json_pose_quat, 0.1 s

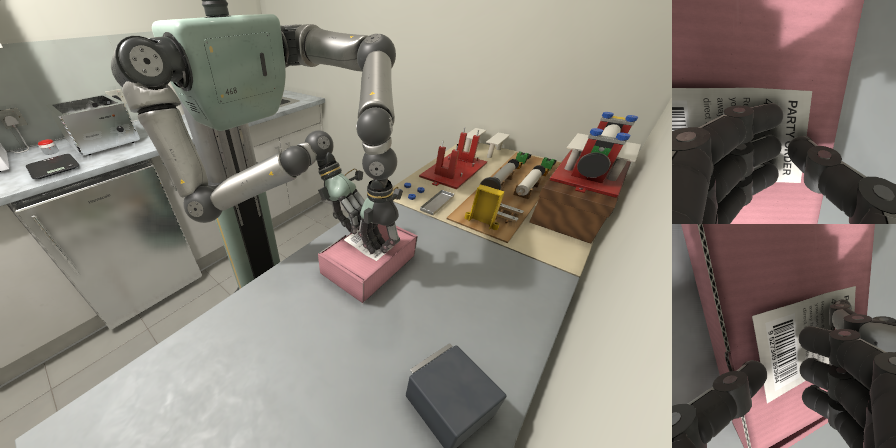R 517 13 115, 52 -1 -85, 85 -2 52, 21, tips 0 -21 145, 23 19 147, 0 18 147, -23 19 147. L 611 12 93, 7 0 -100, 100 -1 7, 4, tips 0 12 145, 23 -10 147, 0 -9 147, -23 -10 147. Base. Camera 954 -491 613, -57 57 -59, 73 69 -4
{"right": {"position": [0.517, 0.013, 0.115], "rotation": [0.195, 0.688, 0.672, 0.190], "gripper": 0.021, "thumb": [0.000, -0.021, 0.145], "index": [0.023, 0.019, 0.147], "middle": [0.000, 0.018, 0.147], "ring": [-0.023, 0.019, 0.147]}, "left": {"position": [0.611, 0.012, 0.093], "rotation": [0.024, 0.711, 0.703, 0.024], "gripper": 0.004, "thumb": [0.000, 0.012, 0.145], "index": [0.023, -0.010, 0.147], "middle": [0.000, -0.009, 0.147], "ring": [-0.023, -0.010, 0.147]}, "base": [0.000, 0.000, 0.000]}

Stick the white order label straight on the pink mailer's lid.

{"right": {"position": [0.519, 0.013, 0.114], "gripper": 0.022, "index": [0.023, 0.019, 0.146], "middle": [0.000, 0.019, 0.147]}, "left": {"position": [0.610, 0.013, 0.082], "rotation": [0.021, 0.711, 0.703, 0.026], "gripper": 0.009, "index": [0.023, -0.014, 0.148], "middle": [0.000, -0.015, 0.149], "ring": [-0.023, -0.016, 0.150]}}
